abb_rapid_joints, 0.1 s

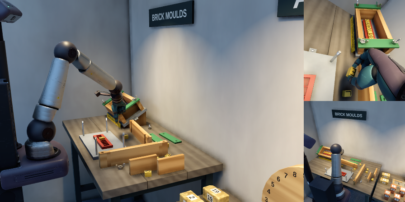R joints -20 24 4 99 40 33 -69, 500 279 105, 0 -1 -100, 46 89 -1, 12, tips 15 28 124, 15 66 125, 7 44 63, -10 42 56, -22 42 51. Torso joints 614. Base. Camera -68 -1269 575, 45 87 -22, 89 -46 -2
MoveAbsJ [-19.9,24.3,4.1,99.5,40.2,32.9,-69.2], vmax, fine, tool0;
g_MoveTo 12.4;
Set_thumb [14.8,28.0,124.1];
Set_index [15.3,66.3,125.1];
Set_middle [6.8,44.4,62.8];
Set_ring [-9.7,41.7,56.5];
Set_little [-21.8,41.5,51.3];
Set_torso [613.5];
Set_base [0.0,0.0,0.0];

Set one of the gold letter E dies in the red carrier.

MoveAbsJ [-34.9,12.6,-8.0,109.0,25.7,24.8,-35.2], vmax, fine, tool0;
g_MoveTo 0.0;
Set_thumb [16.2,37.6,121.5];
Set_index [16.6,57.3,122.3];
Set_middle [6.8,44.4,62.7];
Set_ring [-10.7,42.6,55.6];
Set_little [-21.3,41.1,51.6];
